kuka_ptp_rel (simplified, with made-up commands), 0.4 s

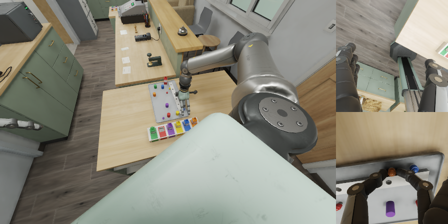R joints 89 64 -125 91 -56 2 -36, 453 -451 886, -5 3 -100, -89 45 6, 15, tips 0 -18 145, 23 102 129, 0 16 147, -23 102 129. L joints 143 41 -131 110 -75 35 -121, 491 268 1253, 0 0 -100, 0 -100 0, 126, tips 0 76 145, 23 -74 147, 0 -74 147, -23 -74 147. Torso joints 866. Base. Head -38 57. Camera 110 -44 1579, 43 -33 -84, -62 -79 0

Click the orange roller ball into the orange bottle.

R: PTP_REL {A1 0.60, A2 0.34, A3 0.18, A4 0.47, A5 -0.71, A6 0.01, A7 0.06}
R: GRIP(0.0)
R: SET_thumb({thumb_x 0.0, thumb_y 11.9, thumb_z -4.8})
R: SET_index({index_x 0.0, index_y -2.1, index_z 2.1})
R: SET_middle({middle_x 0.0, middle_y -19.1, middle_z -8.5})
R: SET_ring({ring_x 0.0, ring_y -1.5, ring_z 1.8})
